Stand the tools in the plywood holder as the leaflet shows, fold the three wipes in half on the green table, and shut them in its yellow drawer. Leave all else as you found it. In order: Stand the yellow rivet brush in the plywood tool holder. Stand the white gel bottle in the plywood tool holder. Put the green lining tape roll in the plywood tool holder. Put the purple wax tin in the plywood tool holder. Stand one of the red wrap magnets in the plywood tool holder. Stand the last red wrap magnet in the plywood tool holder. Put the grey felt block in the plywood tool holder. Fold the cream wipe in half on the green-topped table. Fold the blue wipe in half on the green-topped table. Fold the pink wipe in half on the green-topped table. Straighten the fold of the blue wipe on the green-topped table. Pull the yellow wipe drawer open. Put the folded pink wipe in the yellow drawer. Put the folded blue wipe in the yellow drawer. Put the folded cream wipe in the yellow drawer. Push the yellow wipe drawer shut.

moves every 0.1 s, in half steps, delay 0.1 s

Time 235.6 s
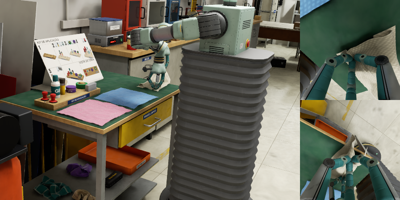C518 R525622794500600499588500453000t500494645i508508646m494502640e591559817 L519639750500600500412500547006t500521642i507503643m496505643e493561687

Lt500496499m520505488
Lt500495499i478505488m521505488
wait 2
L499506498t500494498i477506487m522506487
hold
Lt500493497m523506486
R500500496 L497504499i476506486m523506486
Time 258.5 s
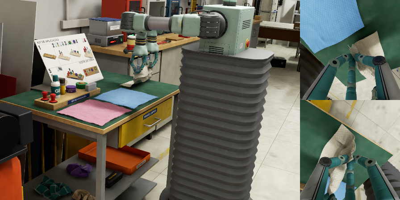C518 R509618785500600500588500452000t500488645i505503643m494504644e574557810 L493616742500600500412500547006t500520644i506504647m496505647e481542674

R529526483 L533528481
R528524481 L533528481
R530526480 L530528480
R530524480 L530528480
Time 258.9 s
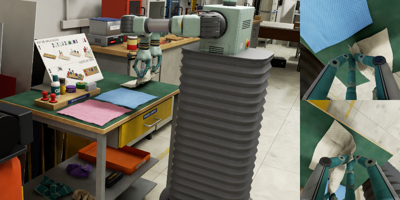C518 R513622782500600500588500452000t500488645i505503643m494504644e577559811 L497621740500600500412500547006t500520644i506504647m496505647e481545673

R531526482 L530528480
R529524483 L533528481
R529526483 L533528481
R530524480 L532528479
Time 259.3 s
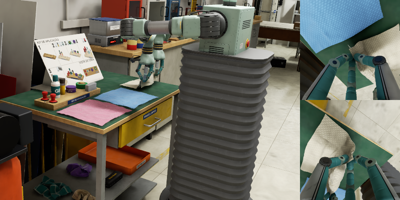C518 R518627779500600500588500452000t500488645i505503643m494504644e581563812 L503626737500600500412500547006t500520644i506504647m496505647e481549672

R531524482 L532528479
R531524482 L532526479e503532494
R529524483 L533526481
R528524481 L531526482
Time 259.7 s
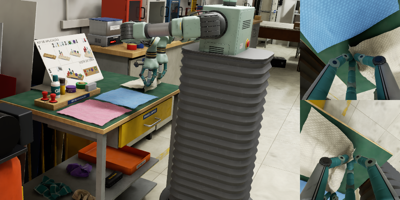C518 R523631777500600500588500452000t500488645i505503643m494504644e583566812 L508631734500600500412500547006t500520644i506504647m496505647e482552671

R527522482 L529524483
R523518484 L525522483
R521516488 L522516485
R516512491 L516512488
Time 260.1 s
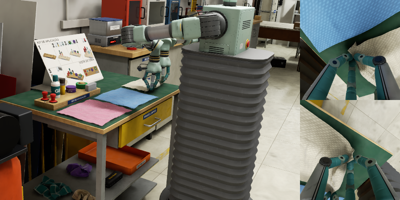C518 R527635775500600500588500452000t500488645i505503643m494504644e586569812 L512635732500600500412500547006t500520644i506504647m496505647e482557671

R512508493 L513510490
R508504493
hold
hold
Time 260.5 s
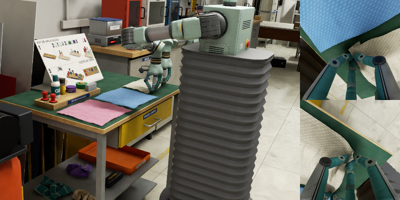C518 R529637774500600500588500452000t500488645i505503643m494504644e587570812 L514637731500600500412500547006t500520644i506504647m496505647e483559671

hold
R504498495 L505498497
R508498493 L510498494
R516498491 L516498491
R521496488 L520496486
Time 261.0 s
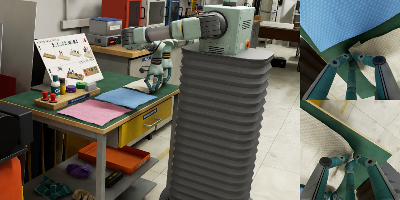C518 R529637773500600500588500452000t500488645i505503643m494504644e587570812 L515637730500600500412500547006t500520644i506504647m496505647e483559671

R526496485 L525496483
R530496480 L531496482
R533498481 L535498480
R535498480 L535498480
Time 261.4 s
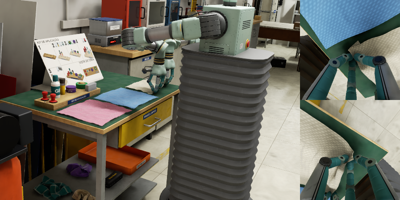C518 R533637771500600500588500452000t500488645i505503643m494504644e589571812 L519637728500600500412500547006t500520644i506504647m496505647e483559671

R531498482 L533498481
R527498482 L528498484
R520498486 L523498487499500498500
R516498491 L516498488
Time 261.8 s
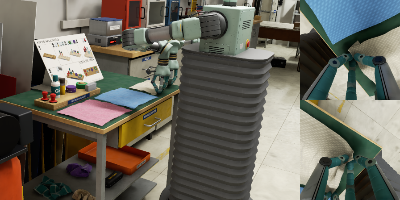C518 R538637769500600500588500452000t500488645i505503643m494504644e592571813 L524637726500600500412500547006t500520644i506504647m496505647e483560671

R510496494
hold
hold
hold
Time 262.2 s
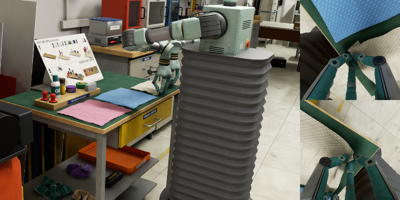C518 R540637768500600500588500452001t500488645i505503643m494504644e593571813 L526637725501600500412501547006t500520644i506504647m496505647e484561671

R501498497i487492491m514491490 Lm523509484
Rt500508496i493496495m508494494 Lt500494497i483503489m514504489
Rt500497500i505503501m496502500 Lt500499500i500493497m497494497
Rt500490501i514508503m487507502 Lt500503502i513486499m484487499
Rt500489502i515509504m485508503 Lt500504503i517486500m483486500
Ri512507503 Li513489502m488488502
Rt500497501i505503501m495503501
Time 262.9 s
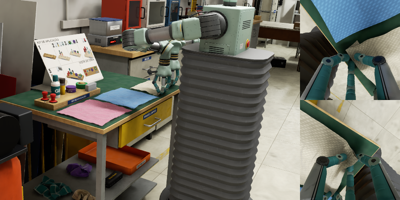C518 R540637768500600500588500452020t500480646i515509646m485509646e593571813 L526637725501600500412501547019t500522646i514494645m485495645e484561671

Rm499500500 Li501498501m499497501
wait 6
R501496497
R501492497 L501492497
R501486497 L501486497
R501480497 L501474497
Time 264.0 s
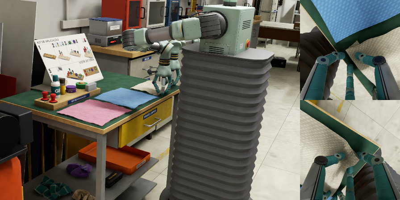C518 R540637768500600500588500452030t500477647i520512647m480511647e593571813 L525636725501600500412501547030t500523647i520488647m480488647e483560671

R501472497 L501468497
R502464499 L498458501
R498460501 L491456505
R489462509 L476462514
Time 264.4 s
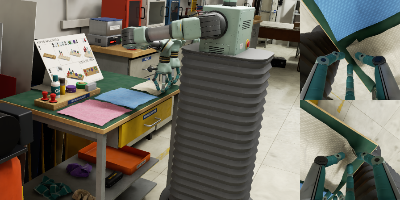C518 R540632768500600500588500452030t500477647i520512647m480511647e592568814 L525631725500600500412501547030t500523647i520488647m480488647e482556671

R478468515 L464476521
R469480522 L452488530503500501500
R462490526 L449496532
R461498529498500501500 L447502533
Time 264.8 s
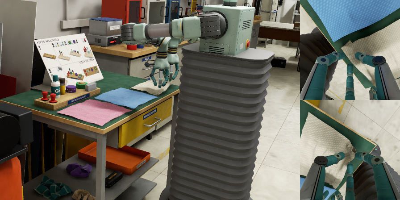C518 R537628770500600500588500452030t500477647i520512647m480511647e591566815 L520628728501600500412501547030t500523647i520488647m480488647e482554671

R461502529 L449502532
R466502529 L452502532
R467502526 L455502530
R469500522 L461502525
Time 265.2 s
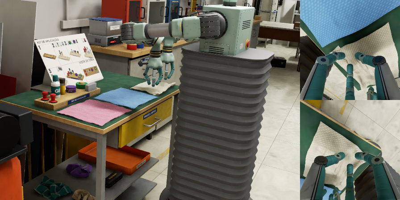C518 R531628776500600499588500452030t500477647i520512647m480511647e589565814 L512628734500600500412500547030t500523647i520488647m480488647e482553672

R473500518 L465502520
R480500514 L474500515
R487500510 L481500511
L490498506
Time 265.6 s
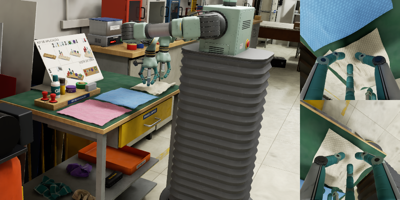C518 R525629780500600499588500452030t500477647i520512647m480511647e587565814 L505629738500600501412500548030t500523647i520488647m480488647e483553674

R497498502
hold
hold
hold
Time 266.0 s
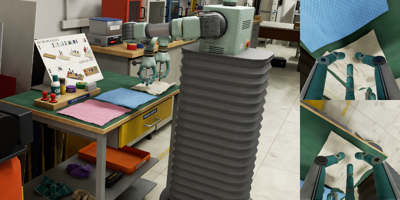C518 R525629780500600499588500452030t500477647i520512647m480511647e587565814 L504629739500600501412500548030t500523647i520488647m480488647e483553674

R499506498 L499506498
R497516499502498499500 L497516502
R494528501 L493528504498500501500
R491532505 L491534508
R491532505 L490534506
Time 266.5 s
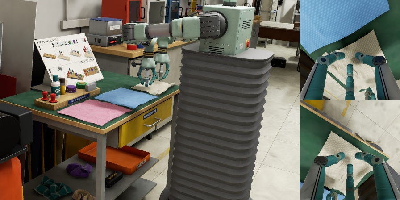C518 R524632781500600500588500453030t500477647i520512647m480511647e586567813 L503632740500600500412500547030t500523647i520488647m480488647e484555675

R493528504 L493530504
R496518500 L497518502
R499508498503500501500
hold
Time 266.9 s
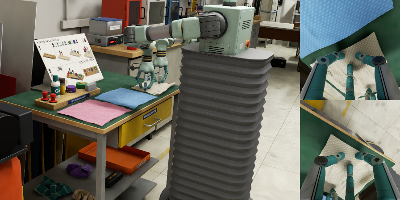C518 R522637782500600500588500453030t500477647i520512647m480511647e585569812 L502637741500600500412500547030t500523647i520488647m480488647e485558676

hold
hold
L501498497
R501500497 L501502497
R501504497 L501504497
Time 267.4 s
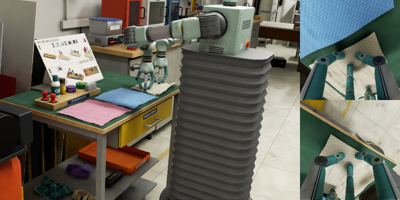C518 R523637782500600501588500453030t500477647i520512647m480511647e585569812 L502637741500600500412500548030t500523647i520488647m480488647e485558676

R501506497 L501506497
R501504497 L501506497
R501502497 L501506497
R501504497
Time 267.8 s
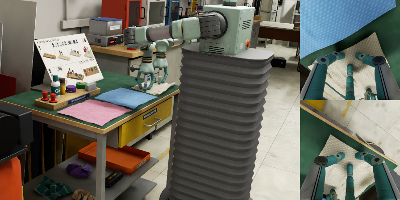C518 R523638782500600501588500453030t500477647i520512647m480511647e585569811 L502638741500600500412500547030t500523647i520488647m480489647e485558676

hold
hold
hold
R498502501 L497504499
R495502503 L494502501
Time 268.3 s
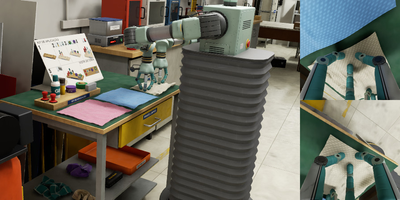C518 R522638782500600501588501453030t500477647i520512646m480512646e585569811 L502638741500600500412500547030t500523647i520489647m480489647e485558676

R489500504 L490502503
R485500506 L485502506i500501500
R478500510 L478502510m500501500
R475500512i501498500 L473502513
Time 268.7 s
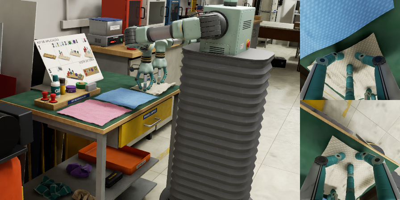C518 R521638782500600501588500453030t500478647i520513646m480513647e584569811 L500638742500600499412500547031t500523647i520485647m480488647e485558677

R471502514m499497500 L469500514i501505500
R470500515t500499500 L467500515i501505500m500502500
R468500516 L467500515i501506499
R468500516t500498500 L467500515
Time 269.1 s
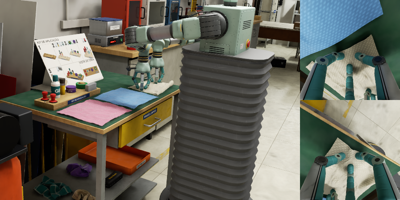C518 R517638785501600500588500453030t500478646i520512646m480513646e581569810 L496638744500600499412500547030t500522647i520487647m480487647e486558678

R468500516i501498500m499496500 L467502515t500501500m500503500
R468500516 L467500515i500501500
R468500516i501497500 L467502515501500502500i499498500
R468500516 L467502515m499504499
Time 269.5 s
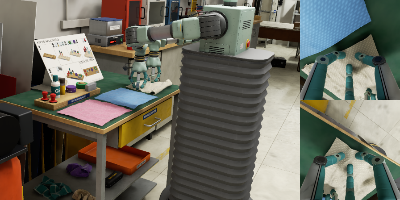C518 R512638788500600500588500453030t500477646i520512646m480511646e578568809 L491638747500600500412500548029t500523646i521491646m481487647e487558680

R468500516i500497501 L467500515m499505499
R468500516t500500501 L467500515i500499501m498505500
R468502516 L467500515t500502501
R468502516t500501500m500500501 L467502515i501501501
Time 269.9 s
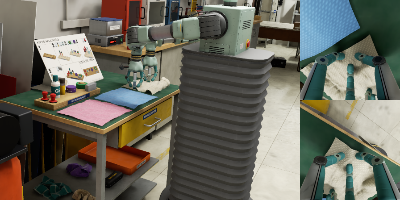C518 R506638791501600501588500453030t500477647i519514647m479509646e573567806 L485638750500600500412500548029t500523646i519486646m480491646e489558683

R468502516i501495500m501502500 L467502515m500501500
R468500516i501494500 L467502515i502504500m499500500
R468500516 L467502515m500499500
R470502515i502494499 L469502514i502505500
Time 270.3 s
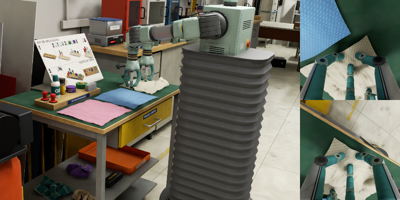C518 R501638793501600501588500453029t500477647i519512647m480512647e569567804 L480638753500600500412500548030t500523647i519486647m480489646e491558687

R475502512 L472502512i502505500
R478500510 L477502509t500501500
R484500509 L482502506
R488500507t500499500m499498500 L486502504i501504500
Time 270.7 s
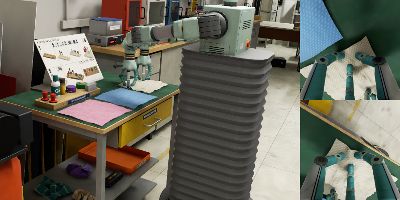C518 R497638795501600501588500453029t500478646i520509646m481513646e566566802 L477639755500600500412500548030t500523646i520488646m480488646e493558689

R493500504i501500500
Rm498497500 Lm500503500
Rt500499501i501501501
L496502498i501504500
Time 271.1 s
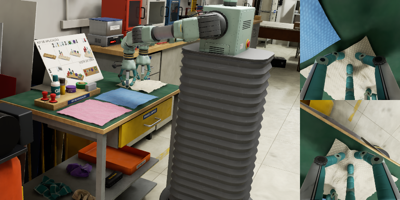C518 R496639796500600501588500453029t500477646i520509646m480512646e565566802 L476639755500600500412500548030t500523646i520488646m480488647e494558691

R499500498i501501501m499498501
Ri501502501m499498501 Lm499503500
Lt500500501i501504501
R499498498t500498500m499499500 L498500497m499504500
R499494498i500502500 L498494497
R501486497t500499500 L498488497
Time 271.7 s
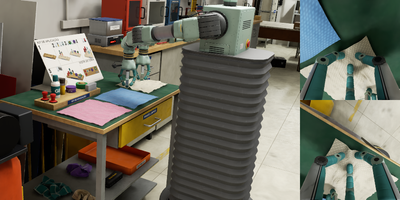C518 R496638796500600501588500453030t500476647i520510647m480511647e565566802 L476638755500600500412500548030t500523647i520489647m479490647e494558691

R504476495t500501500i500502500 L500480496m500501500
R512470493i500501500m501501500 L508472493t500500499i500501499m501498500
R526470485 L520470486i499497499m501497500
R536476479i500499500 L533474481
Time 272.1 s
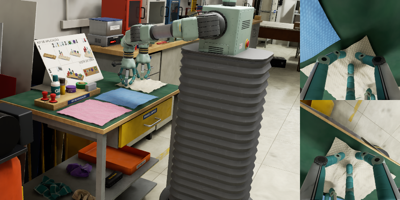C518 R497635795500600501588500453030t500477647i520512647m480511647e567564804 L476635755500600500412500548029t500523647i521492647m480490647e492556689

R544484472498502501500 L542484476i499497500
R549492469 L545490474
R553496467 L547496473500500500500i500499500
R554496469 L547496473
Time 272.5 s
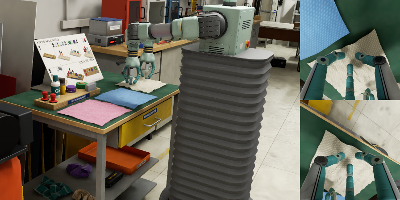C518 R505633791499600500588501452030t500477647i520511647m480511647e573564808 L483633752499600500412499548030t500523646i520489647m480489647e488554684

R551496468 L547498473
R546498471 L542498476
R539500475 L536502479
R528504481 L528504484
